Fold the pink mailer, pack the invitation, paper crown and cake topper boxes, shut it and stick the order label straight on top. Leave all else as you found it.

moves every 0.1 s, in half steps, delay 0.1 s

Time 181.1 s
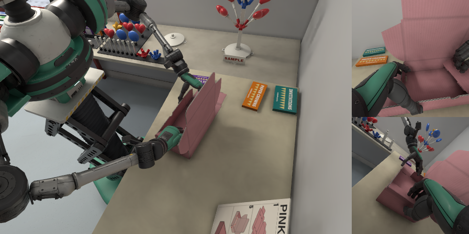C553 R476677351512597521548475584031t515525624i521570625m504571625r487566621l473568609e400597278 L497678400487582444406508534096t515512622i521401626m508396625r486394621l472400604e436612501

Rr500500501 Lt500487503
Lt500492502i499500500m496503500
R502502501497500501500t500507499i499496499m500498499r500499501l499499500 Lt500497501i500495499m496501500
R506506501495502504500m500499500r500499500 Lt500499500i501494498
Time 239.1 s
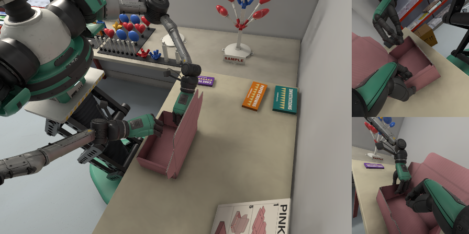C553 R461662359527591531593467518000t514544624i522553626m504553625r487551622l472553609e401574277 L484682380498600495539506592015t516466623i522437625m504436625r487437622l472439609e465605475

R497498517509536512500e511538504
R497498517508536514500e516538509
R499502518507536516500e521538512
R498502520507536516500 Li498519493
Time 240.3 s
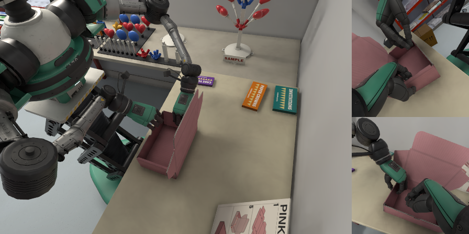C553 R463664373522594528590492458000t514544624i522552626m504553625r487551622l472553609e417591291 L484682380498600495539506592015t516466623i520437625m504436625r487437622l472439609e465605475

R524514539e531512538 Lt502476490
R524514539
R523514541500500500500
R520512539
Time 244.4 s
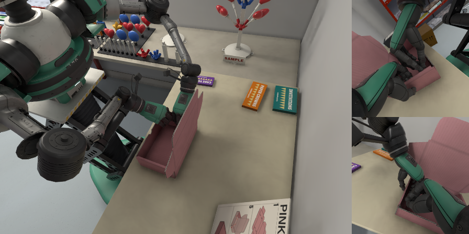C553 R469676382521593529591491460000t514543624i522552626m504552624r487551622l472553609e423599301 L484682381497600495538505592015t515468624i521439625m504437625r488438622l472440609e465605475

hold
Ri500498499 Lt502493498
Lr500502499
hold
R501492503500502500500
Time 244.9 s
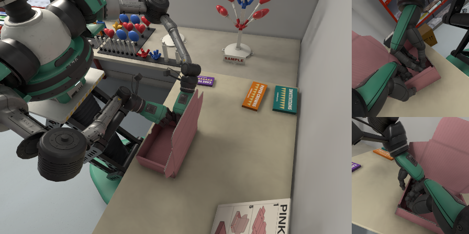C553 R469676382521594528591492460000t514543623i522552626m504552624r487551622l472553609e423599301 L484682381498600495539505592015t515469624i521439625m504438625r488439622l472441609e465605475

R501480503500506500500
R502472505500506500500t501503500e506486506 Lt502494499r500501500
R503470506
R504480509i499497499
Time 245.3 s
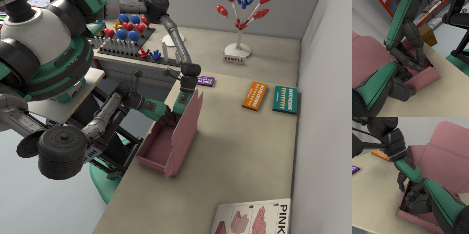C553 R469671383522594528590492457000t514543623i522552626m504552624r487551622l472553609e424597302 L484682381498600495539505592015t515469624i521439625m504438625r488439622l472441609e465604475

R506494510
R505506507 Li499503499
R504514505
R504518500
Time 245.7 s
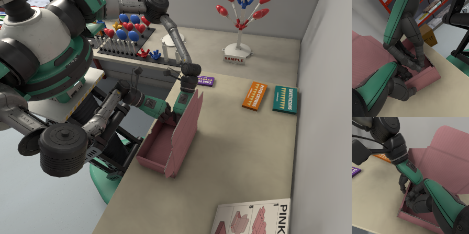C553 R469671384522593528590491457000t514543624i522552625m504552624r487551622l472553609e425598303 L484682381497600495539506592015t515468624i521439625m504438625r488439622l472441609e465604475

R503520499
R501526498
R501532498
R501536498i500499500
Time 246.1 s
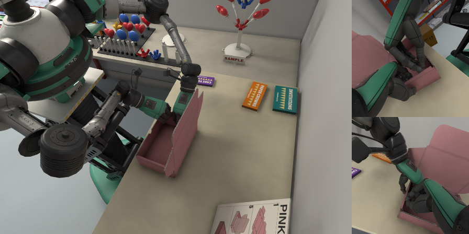C553 R470672384525593528590489457000t514543624i522551625m504551624r487551622l472553609e424599303 L484682381497600495538505592015t515468624i520440625m504438625r488439622l472441609e465604475

R499540497 Lt502494498
R500542496e502510508 Lr500501499
R500544496
Lt502494499
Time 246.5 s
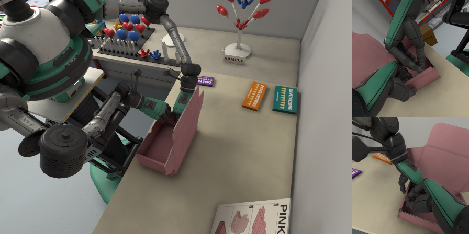C553 R470672384526592529590489457000t514542624i523550625m504551624r487551622l472553609e424599303 L484682381498600496538505592015t515469624i520441625m504438625r488440621l472441609e465605475

hold
R499536497t500503498 Lt501493499r500499500
hold
hold
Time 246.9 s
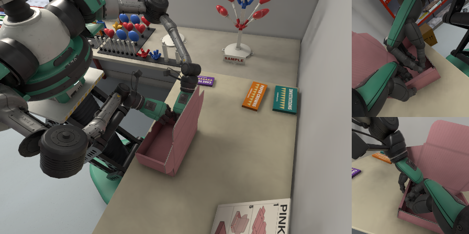C553 R470673384525592529589489457000t513542623i522550625m504551624r487551622l472553609e424599303 L484682381498600496538505592015t515470625i520442625m504438625r488440621l472441609e465604475

Lt501493498
hold
R500534500i500501500 Lt501489497i501502499m500501499
R500526500 L497500496t502480493i500506497m500504498r500501500
R500518500m500502501 Lt504470487i500511495m500506497r500502499
R500510500
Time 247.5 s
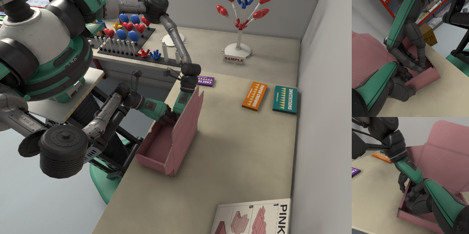C553 R470673384524593529590490457000t513542623i523550625m504551624r487551622l472553609e424599303 L484682381497600496538505592011t515467624i520443624m504441623r488440621l472441609e465605475

R501502503 Lt504472488i500513495m500505499r500502499l500501500
R501496503 Lr500502500
R502492505 Lt504474489i499513495l501503499
R503492504 Lm501505499l501505499
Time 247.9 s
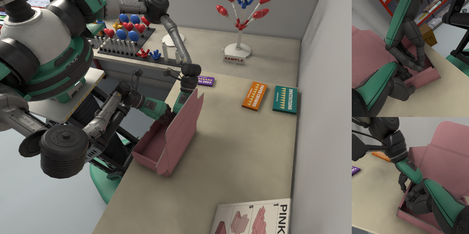C553 R469672384522593528590491457000t514542623i522551625m504551624r487551622l472553609e424599303 L484682381497600495539505592005t515464623i521445623m504443623r488441621l472440610e465605475

R503492504 Li499511496r500502499
Lt503475489i500513495m500505498l500503499
Ri499499500 Li500514494
R503500502t501505499i499498499m500501500 Lt503475489i499515494m500506497r500501500
